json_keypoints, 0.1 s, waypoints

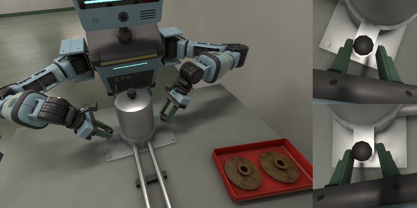R 458 -159 84, -11 56 -82, 98 19 -1, 39. L 446 91 85, 11 -56 -82, -98 -19 -1, 39. Base. Camera 908 -58 571, -73 18 -65, 28 96 -5
{"right": {"points": [471.4, -227.0, 181.8, 428.5, -164.9, 83.8, 486.6, -153.6, 83.5]}, "left": {"points": [431.9, 158.3, 183.7, 416.6, 85.3, 85.2, 474.6, 96.6, 85.5]}, "base": [0.0, 0.0, 0.000]}

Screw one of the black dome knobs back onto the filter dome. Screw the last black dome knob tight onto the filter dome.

{"right": {"points": [466.3, -219.4, 182.0, 425.2, -157.1, 83.7, 481.8, -146.5, 83.6]}, "left": {"points": [438.7, 150.7, 181.6, 423.2, 77.6, 83.3, 480.1, 88.2, 83.5]}, "base": [-0.4, -0.4, 0.000]}
